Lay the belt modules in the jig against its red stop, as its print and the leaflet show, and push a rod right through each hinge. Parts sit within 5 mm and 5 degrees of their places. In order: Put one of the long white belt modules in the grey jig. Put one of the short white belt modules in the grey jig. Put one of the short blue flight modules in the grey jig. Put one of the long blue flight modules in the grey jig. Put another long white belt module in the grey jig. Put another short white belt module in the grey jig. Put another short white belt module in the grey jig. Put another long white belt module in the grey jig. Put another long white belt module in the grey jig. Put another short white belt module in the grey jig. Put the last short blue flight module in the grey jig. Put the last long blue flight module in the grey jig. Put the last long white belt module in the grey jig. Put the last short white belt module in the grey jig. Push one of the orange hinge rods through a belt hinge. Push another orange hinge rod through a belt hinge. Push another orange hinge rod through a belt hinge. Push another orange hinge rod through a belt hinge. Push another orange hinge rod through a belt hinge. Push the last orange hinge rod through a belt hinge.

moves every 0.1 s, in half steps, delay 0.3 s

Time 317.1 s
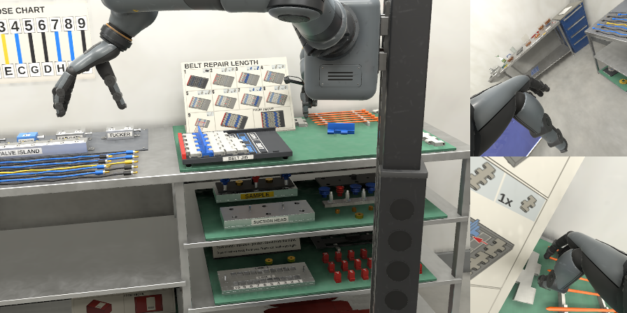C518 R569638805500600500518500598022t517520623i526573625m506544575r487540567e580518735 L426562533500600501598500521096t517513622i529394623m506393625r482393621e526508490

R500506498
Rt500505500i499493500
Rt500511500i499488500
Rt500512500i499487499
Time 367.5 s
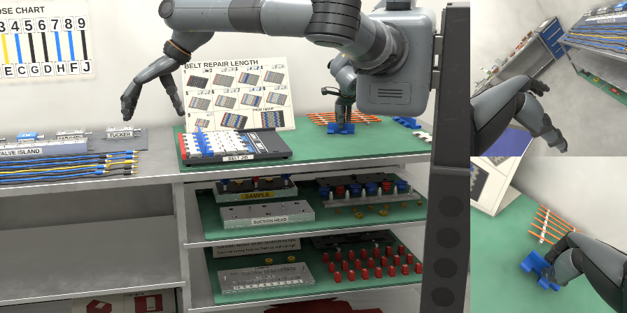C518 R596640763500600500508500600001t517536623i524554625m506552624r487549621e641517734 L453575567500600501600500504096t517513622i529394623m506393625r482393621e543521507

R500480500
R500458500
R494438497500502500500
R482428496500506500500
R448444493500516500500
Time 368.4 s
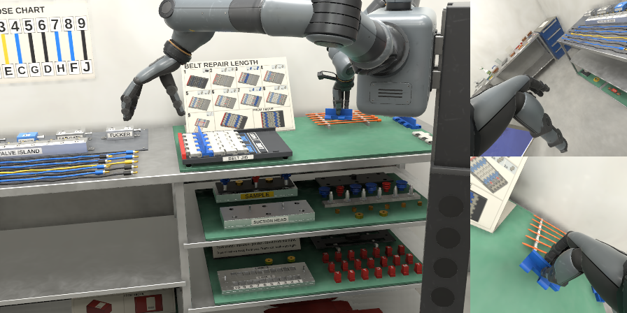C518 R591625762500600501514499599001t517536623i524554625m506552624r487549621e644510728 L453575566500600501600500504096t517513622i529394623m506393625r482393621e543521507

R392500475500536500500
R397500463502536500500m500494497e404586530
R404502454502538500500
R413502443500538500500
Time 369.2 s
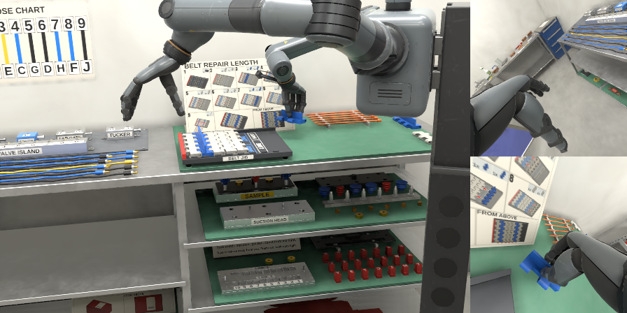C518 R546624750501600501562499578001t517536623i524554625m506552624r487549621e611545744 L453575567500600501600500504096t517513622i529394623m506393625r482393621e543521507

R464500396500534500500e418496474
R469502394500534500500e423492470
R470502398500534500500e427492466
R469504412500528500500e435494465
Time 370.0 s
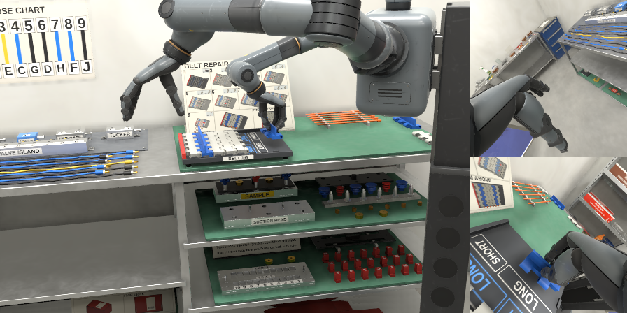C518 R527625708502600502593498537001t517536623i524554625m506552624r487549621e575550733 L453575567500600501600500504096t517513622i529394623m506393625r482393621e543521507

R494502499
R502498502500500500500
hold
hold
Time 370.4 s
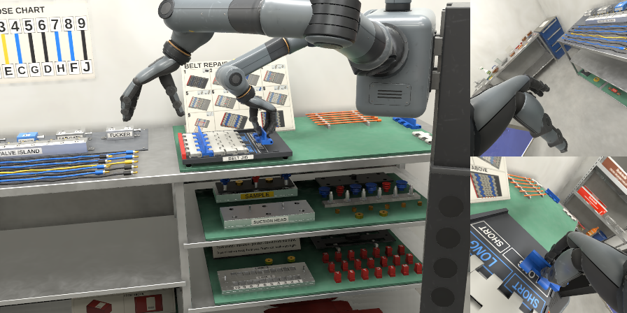C518 R520627702502600501595497532001t517536623i524554625m506552624r487549621e566548727 L453575567500600501600500504096t517513622i529394623m506393625r482393621e543522507

R494510499
R488520497502500498500e484504484
R484522494t502517494i499490496m500493496r500497499e474502477
R481520494e474504477
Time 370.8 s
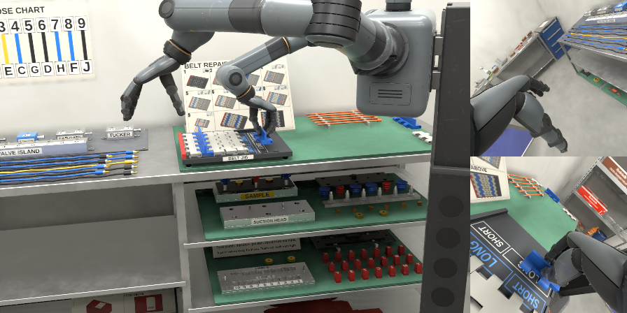C518 R520627702502600501595498531001t517536623i524554625m506552624r487549621e566548727 L453575567500600501600500504096t517513622i529394623m506393625r482393621e543521507

R483516494e482506482
R488510495500500500500
R494504497
hold
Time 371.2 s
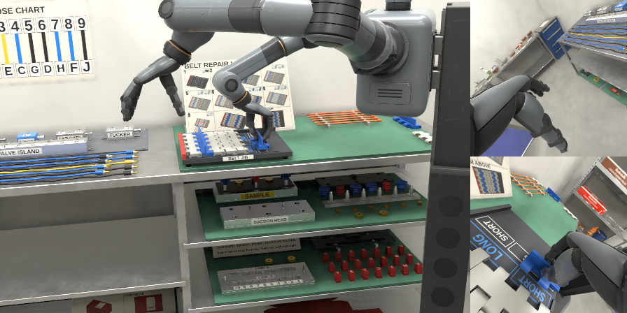C518 R517631701503600502595496531001t517536623i524554625m506551624r487549621e562549723 L453575567500600501600500504096t517513622i529394623m506393625r482393621e543521507

R500498500
hold
R500500500
R494500499500498498500
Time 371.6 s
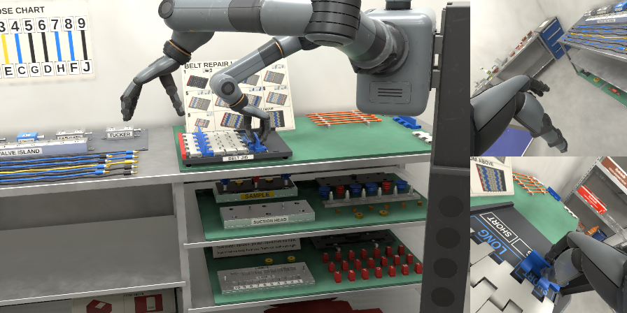C518 R515632700503600502595496531001t517536623i524554625m506551624r487548621e560549721 L453575567500600501600500504096t517513622i529394623m506393625r482393621e543521507

R490502499500496496500
R490502497
R490500497
R486498499
R482500498
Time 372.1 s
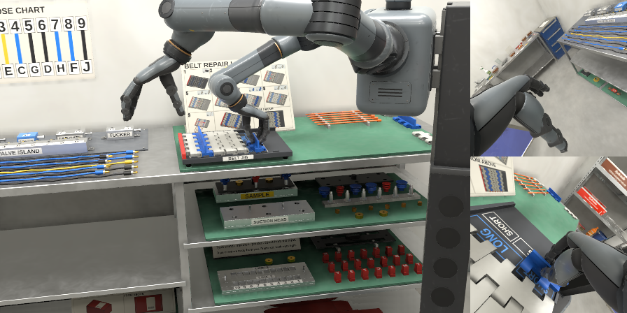C518 R514633700504600502594495532001t517536623i524554625m506551624r487548621e559550720 L453575567500600501600500504096t517513622i529394623m506393625r482393621e543521507

R484500496
R488500497t501513496i499493497m500495497
Rt500504499i500498499m500498499r500499500
Rt500499500i500501500m500501500r500501500
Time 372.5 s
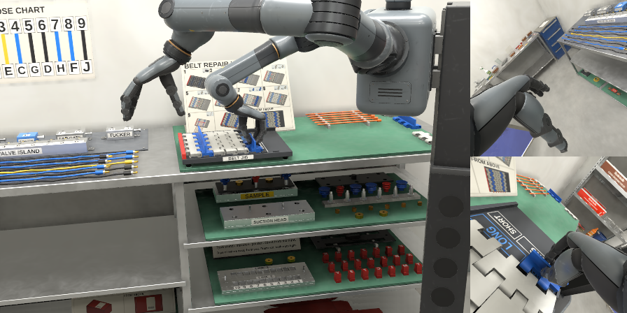C518 R512633700505600502594494533001t517536623i524554625m506551624r487548621e557551717 L453575567500600501600500504096t517513622i529394623m506393625r482393621e543521507

Rt500499500i500501500m500501500r500502500
Rt500499500i500502500m500502500r500502500
Rt500498500i500502500m500503500r500503500
Rt500495500i501507500m500508500r499507500
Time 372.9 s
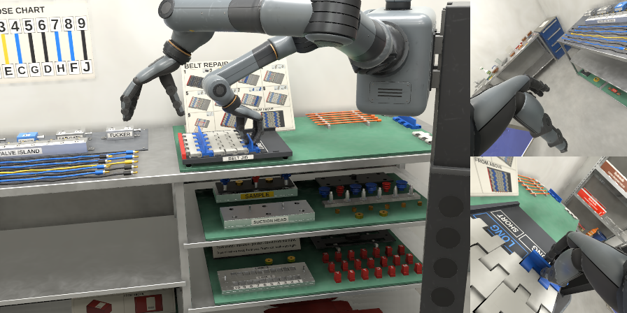C518 R510633699505600502594494533003t517534623i524555625m506552624r487549621e556551716 L453575567500600501600500504096t517513622i529394623m506393625r482393621e543521507

Rt500492500i501509500m500512500r499513500
Rr499510500
Rt500495500m500506501r499510500
Rt500497500
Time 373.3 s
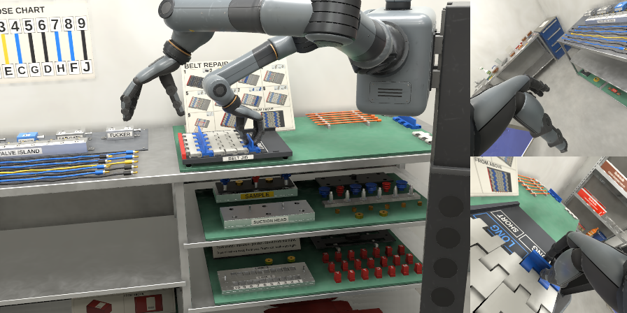C518 R510633699505600502594495533009t517532623i525558625m506556624r487553621e556551716 L453575567500600501600500504096t517513622i529394623m506393625r482393621e543521507

hold
hold
R496500502500508502500
R492500503497518506500
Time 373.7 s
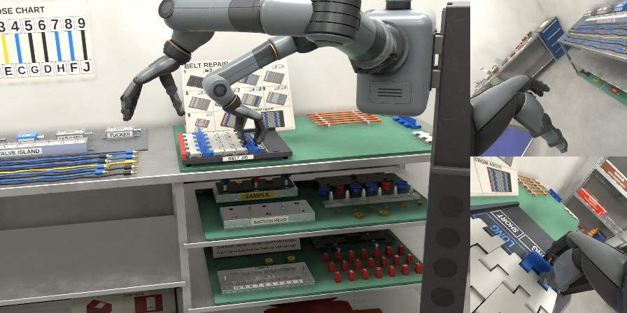C518 R510633699505600502594495533024t517525623i525566625m506566625r486565621e556551716 L453575567500600501600500504096t517513622i529394623m506393625r482393621e543521507

R491502505497524506500t500501500
R493502505497522506500t500503500
R492500501498514504500
R494500499
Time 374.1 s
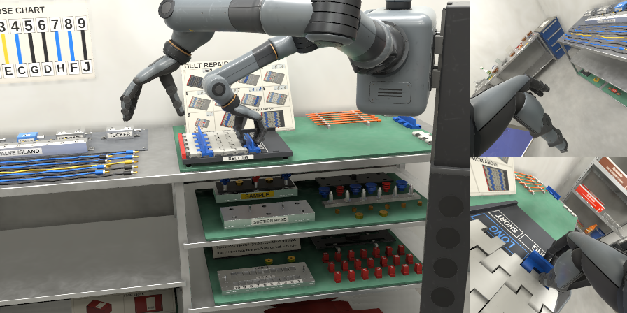C518 R509633700504600502596496529025t517524623i525566625m506566625r486567621e557551717 L453575567500600501600500504096t517513622i529394623m506393625r482393621e543521507

hold
hold
R500500500
hold
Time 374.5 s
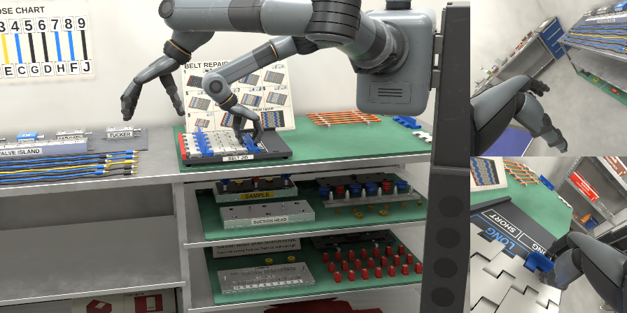C518 R507633700501600500599499516022t517527623i525566625m506566625r486567621e557553717 L453575567500600501600500504096t517513622i529394623m506393625r482393621e543521507

R500496500
R506482501
R514464503
R525450509
R539446516 L502498500
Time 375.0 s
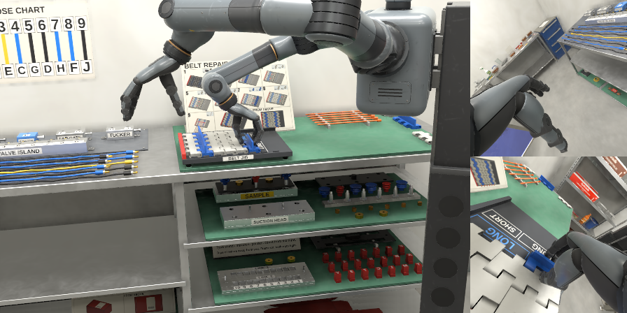C518 R507633700501600500599499516022t517527623i525566625m506566625r486567621e557552717 L453575567500600501600500504096t517513622i529394623m506393625r482393621e543521507

R563466533500498500500
R584488547
R593502554
R595504556500498498500
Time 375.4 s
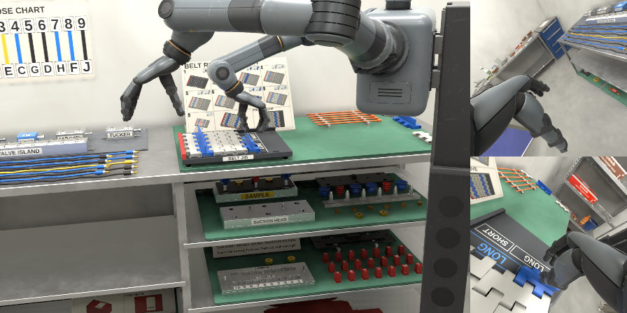C518 R514622703500600500599500517022t517527623i525566625m506566625r486567621e562546723 L453575567500600501600500504096t517513622i529394623m506393625r482393621e543521507

R595504554
R595504552500498500500
R593504554500498500500
R593504554500498498500
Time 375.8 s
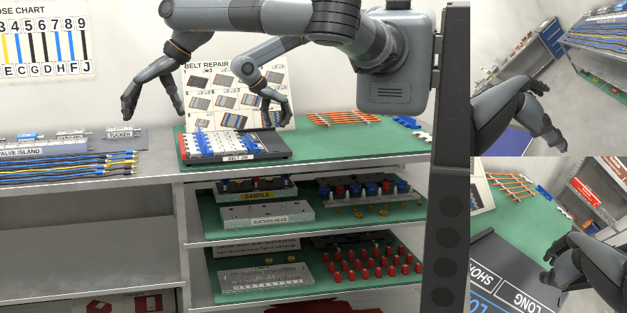C518 R534622714500600500598500518022t517527623i525566625m506566625r486567621e579541736 L453575567500600501600500504096t517513622i529394623m506393625r482393621e543521507

R595504556500498498500
R595502554
R595502554500498498500
R593504554
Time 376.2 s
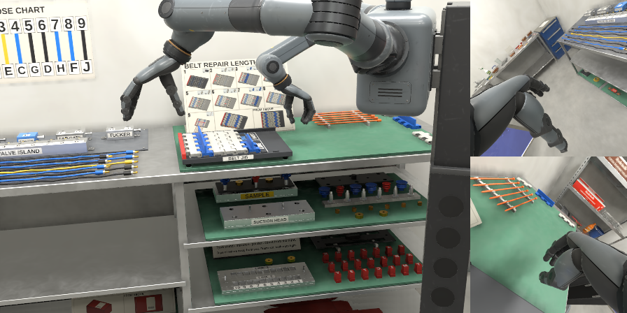C518 R554623726500600500598500520022t517527623i525566625m506566625r486567621e599536743 L453575567500600501600500504096t517513622i529394623m506393625r482393621e543521507

R593502554500498500500
R593502554500498500500
R593502554500498498500
R595504554500498498500
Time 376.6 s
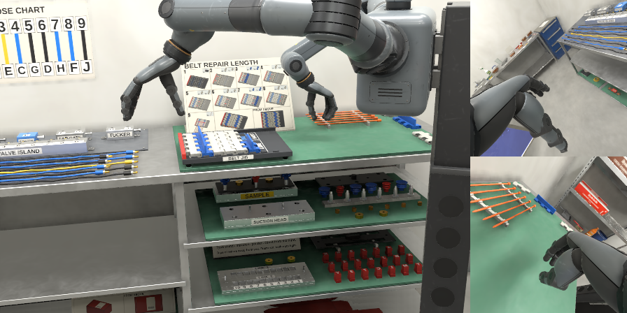C518 R575624738500600500598500521022t517527623i525566625m506566625r486567621e619530743 L453575567500600501600500504096t517513622i529394623m506393625r482393621e543521507

R595504554
R593502554500498500500e564476464
R593502554502498500500
R593502554502498500500
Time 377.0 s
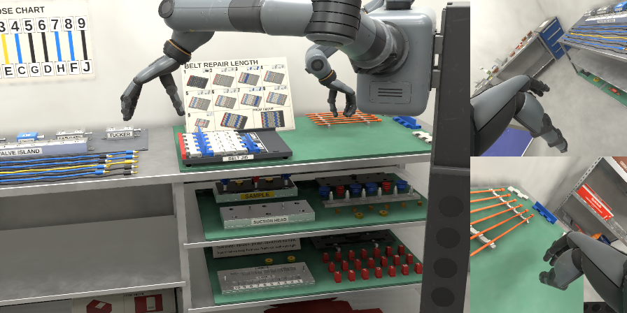C518 R596625750500600499597500523022t517527623i525566625m506566625r486567621e636523738 L453575567500600501600500504096t517513622i529394623m506393625r482393621e543521507

R595502554
R595502554500498500500
R593502554500498500500
R593502554502498498500e525490476
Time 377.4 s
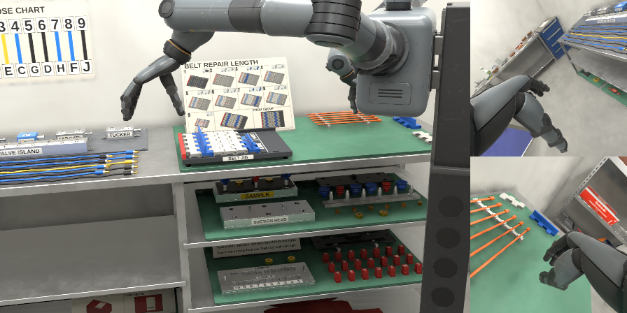C518 R616625761500600500597500524022t517527623i525566625m506566625r486567621e648518730 L453575567500600501600500504096t517513622i529394623m506393625r482393621e543521507

R593502554502498498500
R593502554500498500500
R595502552500498500500
R591502552
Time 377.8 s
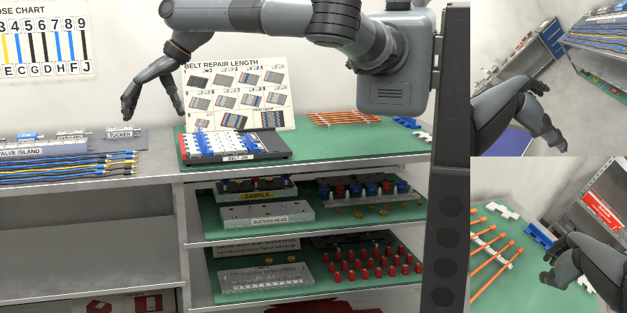C518 R637626773500600500597500525022t517527623i525566625m506566625r486567621e654514724 L453575567500600501600500504096t517513622i529394623m506393625r482393621e543521507

R580506544502498500500
R565512537e499512508
R540522524
R517528512
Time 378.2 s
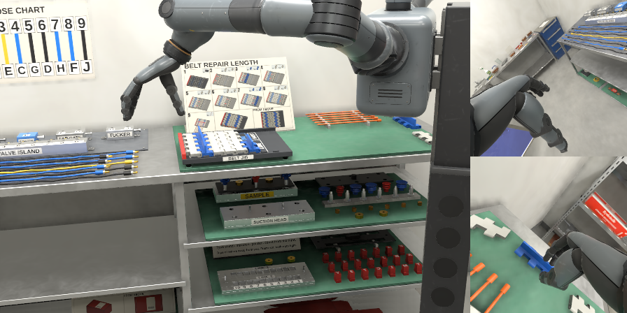C518 R657627785500600500596500526022t517527623i525566625m506566625r486567621e656513722 L453575567500600501600500504096t517513622i529394623m506393625r482393621e543521507

R506520505
hold
hold
hold
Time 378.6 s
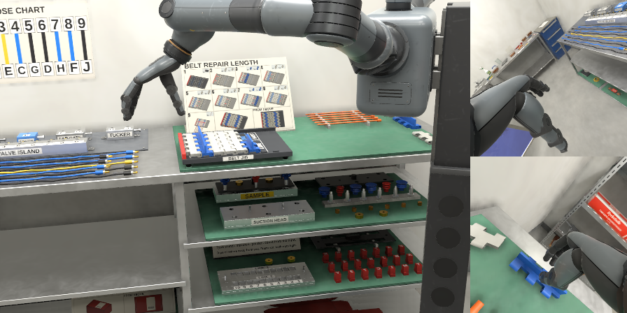C518 R664632789500600500596500527022t517527623i525566625m506566625r486567621e654516725 L453575567500600501600500504096t517513622i529394623m506393625r482393621e543521507

hold
R501512494
R501524490
R501530492
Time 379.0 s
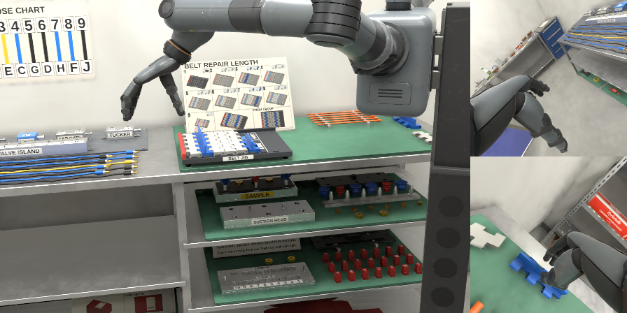C518 R664632789500600500596500527022t517527623i525566625m506566625r486567621e654517726 L453575567500600501600500504096t517513622i529394623m506393625r482393621e543521507

R499532494t500502500i500497500m500497500r500498500
R500528496t500504500i500496500m500496500r500496500e476508520
R500520498r500496500
R500510500t500504499i500497499m500498499
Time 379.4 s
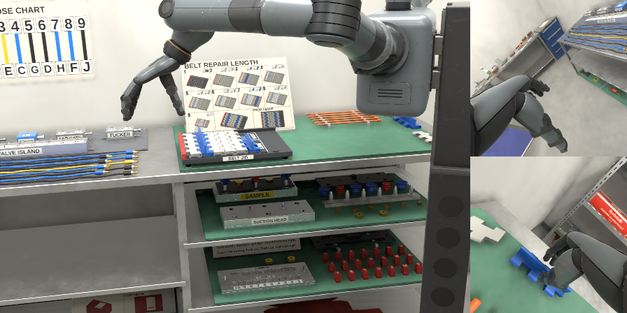C518 R665637788500600500596500527022t517527623i525566625m506566625r486567621e652518728 L453575567500600501600500504096t517513622i529394623m506393625r482393621e543521507

Rt500501500i500499500m500499500
Rt500503499i500498499m500498499
Rt501508498i500495499m500497499r501494500
Rt500502500i500497500m500496500r500496500
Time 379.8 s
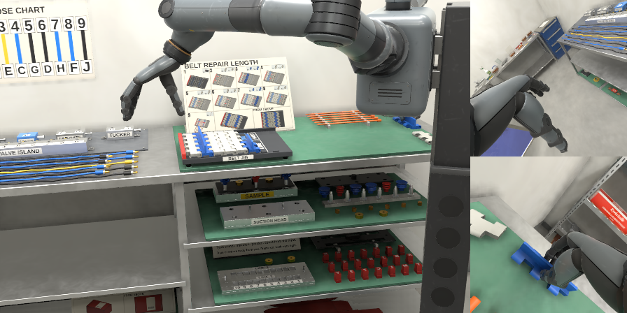C518 R665641787500600500596500527013t517532623i525561624m506562624r486563621e648520731 L453575567500600501600500504096t517513622i529394623m506393625r482393621e543521507

Rt499501501i500498501m500496501r500495500
Rt499495502i500503501m500497501r500495500
Rm500495500
Rm500494500r500495500
Rt500504499i500498499m500499499
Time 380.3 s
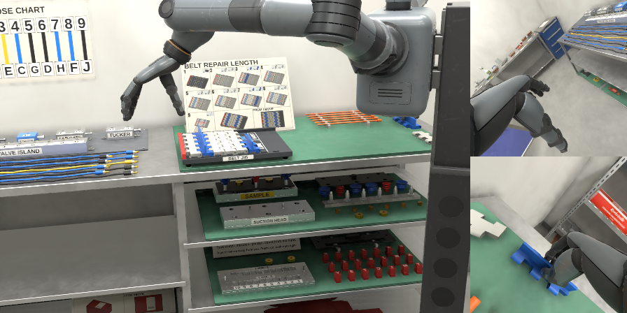C518 R665641787500600500596500527007t517535623i525558624m506558624r486558621e648520731 L453575567500600501600500504096t517513622i529394623m506393625r482393621e543521507

Rt501512496i499493498m500499498
Rt502519494i499489497m500497498
Rt502518494i499490497m500495498
Rm500494498r500497499
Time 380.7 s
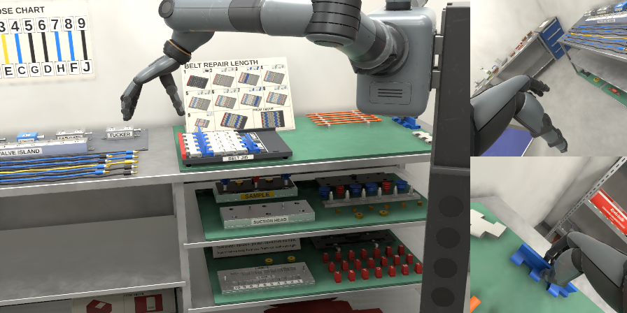C518 R665641787500600500596500527008t517532624i525561625m506553625r487552621e648520731 L453575567500600501600500504096t517513622i529394623m506393625r482393621e543521507

Ri499491497m500494497
hold
Ri499490496r500497499
hold
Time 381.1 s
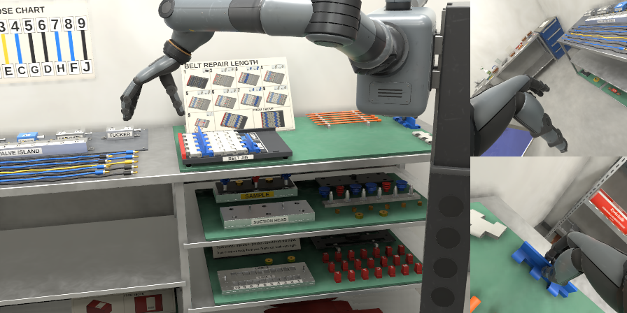C518 R665641787500600500596500527001t517538622i524557624m506554624r487552621e648520731 L453575567500600501600500504096t517513622i529394623m506393625r482393621e543521507

R500496498
R500482498
R500462500
R498442498
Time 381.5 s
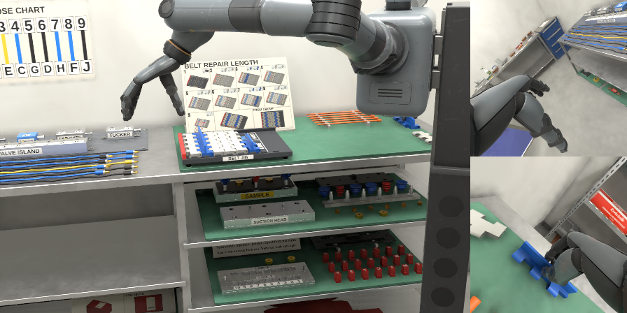C518 R665641787500600500596500527001t517538623i524556624m506554624r487551621e648520731 L453575567500600501600500504096t517513622i529394623m506393625r482393621e543521507

R488432495
R460442482
R429462471498498500500
R409482467
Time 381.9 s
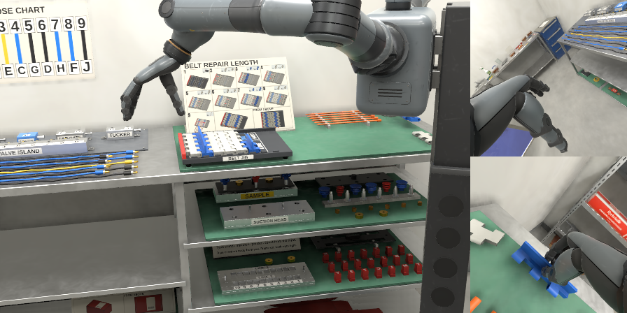C518 R664631787500600500596500527001t517538623i524556624m506554624r487551621e652515726 L453575567500600501600500504096t517513622i529394623m506393625r482393621e543521507

R401496466
R399502464500500500500e490512515
R399502462e488516519
R401502462500498500500e481518524
